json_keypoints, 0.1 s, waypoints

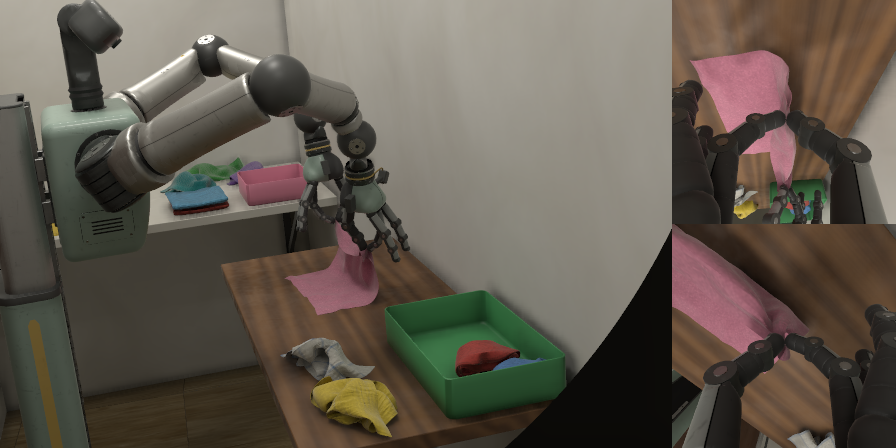R 553 -140 122, 7 20 -98, 67 -73 -10, 0, tips 0 -9 145, 23 78 145, 0 8 146, -23 78 145. L 551 74 128, 8 -20 -98, 99 -10 10, 0, tips 0 12 144, 23 -78 145, 0 -6 144, -23 -77 145. Base. Camera -3 -1859 686, 27 92 -27, 95 -30 -9
{"right": {"points": [544.5, -163.8, 239.0, 546.1, -132.4, 122.7, 559.5, -147.1, 120.7], "thumb": [0.0, -8.7, 145.4], "index": [23.0, 77.8, 145.0], "middle": [0.0, 8.5, 146.4], "ring": [-23.0, 77.9, 145.3]}, "left": {"points": [541.4, 98.0, 244.8, 560.5, 73.0, 128.6, 540.7, 74.9, 126.6], "thumb": [0.0, 11.5, 143.7], "index": [23.0, -78.3, 145.1], "middle": [0.0, -5.9, 144.2], "ring": [-23.0, -77.3, 144.8]}, "base": [0.0, 0.0, 0.000]}

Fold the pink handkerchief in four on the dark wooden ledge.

{"right": {"points": [534.2, -165.9, 226.2, 535.9, -133.8, 110.2, 549.5, -148.6, 108.0], "thumb": [0.0, 1.3, 140.8], "index": [23.0, 77.8, 144.9], "middle": [0.0, -5.0, 140.8], "ring": [-23.0, 78.2, 145.2]}, "left": {"points": [531.9, 99.4, 231.2, 551.6, 73.2, 115.3, 531.5, 75.1, 113.2], "thumb": [0.0, 7.2, 142.5], "index": [23.0, -77.9, 145.2], "middle": [0.0, 0.1, 141.9], "ring": [-23.0, -77.4, 144.8]}, "base": [0.1, 0.1, 0.000]}
